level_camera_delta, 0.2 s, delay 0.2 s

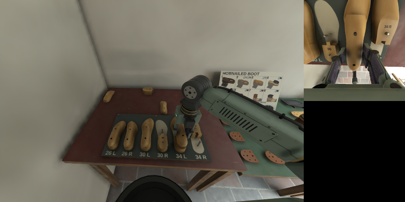R 138 428 272, 0 100 0, 100 0 -1, 45. Base. Camera 1352, 0 65 76, 100 0 0

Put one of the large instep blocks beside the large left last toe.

R500507499501500500490 B500500500
